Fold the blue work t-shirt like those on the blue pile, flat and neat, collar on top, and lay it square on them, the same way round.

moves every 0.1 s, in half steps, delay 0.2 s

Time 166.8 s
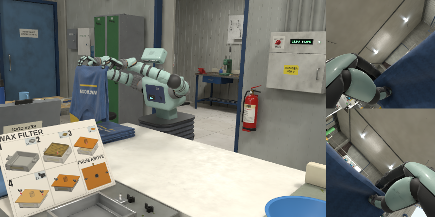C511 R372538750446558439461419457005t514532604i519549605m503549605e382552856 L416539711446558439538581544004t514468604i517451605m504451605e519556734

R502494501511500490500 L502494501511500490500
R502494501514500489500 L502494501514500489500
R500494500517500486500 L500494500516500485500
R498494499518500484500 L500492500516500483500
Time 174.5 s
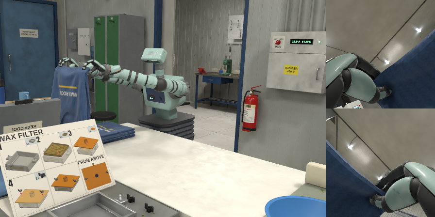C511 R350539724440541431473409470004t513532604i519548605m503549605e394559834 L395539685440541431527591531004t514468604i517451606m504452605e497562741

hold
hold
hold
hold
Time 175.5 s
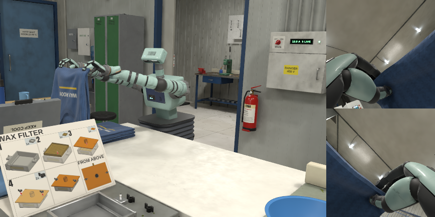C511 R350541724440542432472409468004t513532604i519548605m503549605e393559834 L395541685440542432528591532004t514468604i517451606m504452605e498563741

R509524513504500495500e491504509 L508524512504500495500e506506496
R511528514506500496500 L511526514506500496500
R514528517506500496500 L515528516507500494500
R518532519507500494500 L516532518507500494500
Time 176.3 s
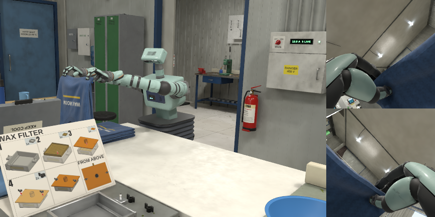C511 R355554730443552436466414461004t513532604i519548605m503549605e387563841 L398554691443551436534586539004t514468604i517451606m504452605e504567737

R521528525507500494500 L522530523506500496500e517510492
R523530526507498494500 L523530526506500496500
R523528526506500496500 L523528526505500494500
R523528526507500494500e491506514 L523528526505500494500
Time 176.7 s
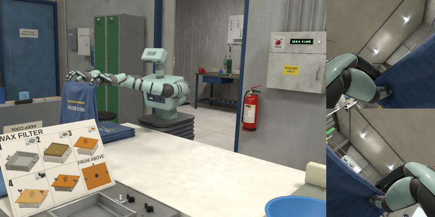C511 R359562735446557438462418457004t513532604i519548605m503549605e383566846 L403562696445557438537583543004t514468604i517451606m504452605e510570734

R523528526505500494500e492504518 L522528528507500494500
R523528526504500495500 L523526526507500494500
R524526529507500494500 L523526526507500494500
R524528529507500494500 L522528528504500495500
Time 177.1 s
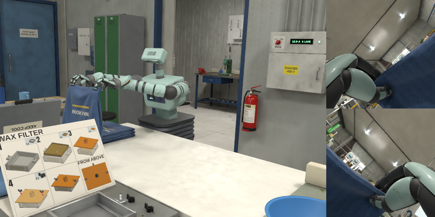C511 R364569740448562441459421454004t513532604i519548605m503549605e381568850 L408569701448561441540579546004t514468604i517451606m504452605e514573732

R523528526507500494500 L523528526504500495500
R521528525507500494500t502518493 L523528526507500494500
R523528526507500494500 L523528526507500494500e512506497
R523528526505500494500 L523528526507500494500
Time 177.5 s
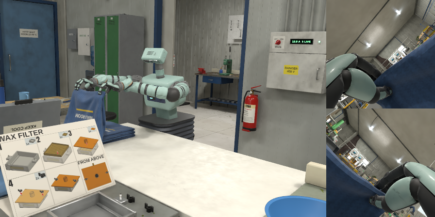C511 R369576746450566444456425450004t513532604i519548605m503549605e379570854 L413576707450566443543576549004t514468604i517452605m504452605e518576731

R523526526505500494500 L522528528507500494500
R523526526506500496500e496504509 L521526527505498494500
R523528526506500496500 L521526525505498494500
R523528526507500494500 L523528526507500494500
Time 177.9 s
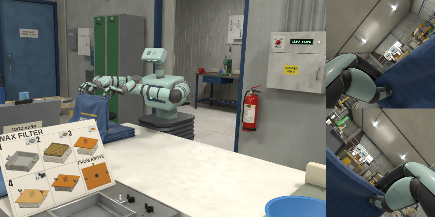C511 R374584752454571447453430447004t513532604i519548605m503549605e377573858 L418584713453571447547571553004t514468604i517452605m504452605e522579730

R523528526507500494500 L523526526507500494500
R522526528507500494500 L523528526507500494500
R522526528507500494500 L523528526507500494500e512506499
R523526526507500494500 L523528526505500494500
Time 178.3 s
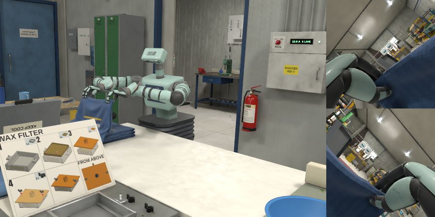C511 R379591758457575450451434443004t513532604i519548605m503549605e376575861 L423591719457575450549566557004t514468604i517452605m504452605e525582730

R523528526507500494500 L523528526505500494500
R523528526507500494500 L523526526506500496500
R523528526505500494500 L523526526506500496500
R523528526504502495500e498508504 L523528526505500494500
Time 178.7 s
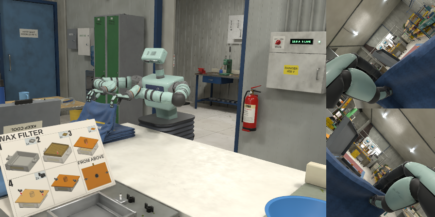C511 R384597763459579454448438440004t513532604i519548605m503549604e376577862 L427597723459579453552562559004t514468604i517452605m504452605e527583730

R523528526506502496500 L522528528505500494500
R523528526507500494500 L521528527507500494500
R523528526507500494500 L521528525507500494500e506508501
R523528526507500494500 L523528526507500494500
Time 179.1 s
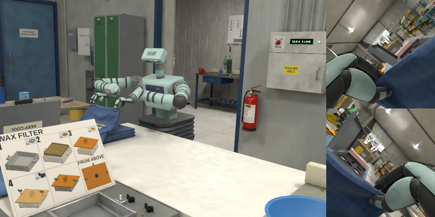C511 R389605769463582458445443438004t513531604i518548605m503548604e375580864 L433605730463582457554557562004t514468604i517452605m504452605e529588730

R523526526507500494500 L523526526507500494500
R522526528507500494500 L522526528505500494500t501481492
R525526527506500496500 L522526528505500494500
R525526527504500495500 L522526528506500496500
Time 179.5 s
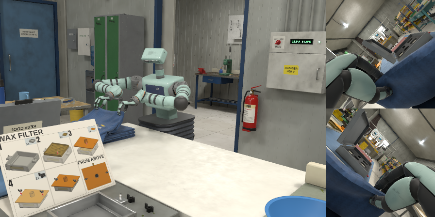C511 R393611774466586461443448436004t513531604i518547605m503548604e375583865 L437611735465585461556552564004t514469604i517452605m504452605e531589730

R523526526504500495500 L525526527506500496500
R522524528506500496500e500510504 L523524526504500495500
R521520525506500496500e501508503 L521522525504500495500
R520520523e501512503 L520518523
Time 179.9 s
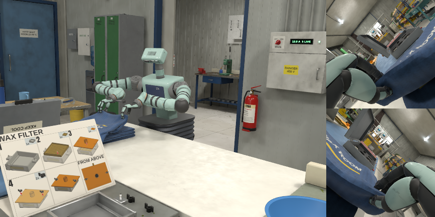C511 R399619780469588465442453434004t513531604i518547605m503548604e375587866 L443619741469588465558547567004t514469604i517452605m504452605e533594731

R519518520502500496500 L519516522502500496500
R518512519503500497500 L516514518502500496500
R514510517 L513512515503500497500e500504500
R513510515503500499500 L511508514e500502500
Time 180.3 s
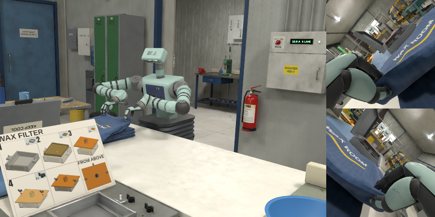C511 R403623785471590467441456432004t513531604i518547605m503548604e376590867 L447623746471590467559544567004t514469604i517452605m504452605e534597732

R510506511 L510506511
R507502508501500498500 L508502510
L506500507
R503498503
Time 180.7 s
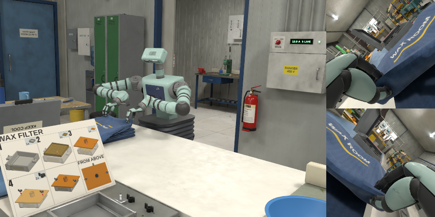C511 R405625787472591468440458432004t513531604i518547605m503548604e376591867 L448626748472590468560543568004t514469604i517452605m504452605e534598732

Rt502519492
hold
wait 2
R502496501 L500496500
R501496498
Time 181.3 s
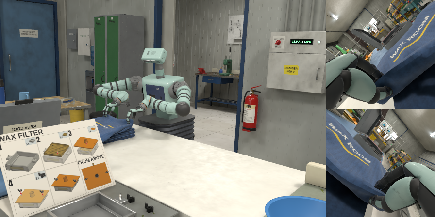C511 R406626788472591469440458432004t513531604i518547605m503548604e376592867 L449626749472590468560543568004t514469604i517452605m504452605e534599732

hold
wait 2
R503498503 L501498503
R505500504499500502500 L503500503
R506502505 L505502504
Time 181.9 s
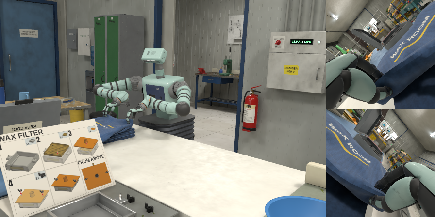C511 R406626787472591469440458432004t513531604i518547605m503548604e376591867 L449626748472590468560543568004t514469604i517452605m504452605e534598732

R506504507497500501500 L506502507499500502500
R506504507 L506502507
R507502508497500501500 L506502505497500501500
R508502506 L506504505
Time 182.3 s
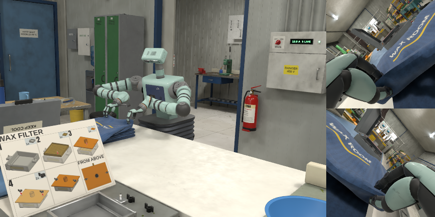C511 R406627788471590468441457432004t513531604i518547605m503548604e376593867 L449627749471590468559543568004t514469604i517452605m504452605e535599732

R508504506499500502500 L506504507
R507504508499500502500 L506502507499500502500
R507504508499500502500 L506502507
R507504508497500503500 L506504505497500501500
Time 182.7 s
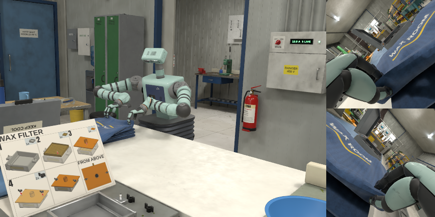C511 R407628789471589466441455433004t513531604i518547605m503548604e377595867 L450628750471590467559544567004t514469604i517452605m504452605e535601733

R506502505 L506504505
R506502505
L503500503499500502500
R503498503
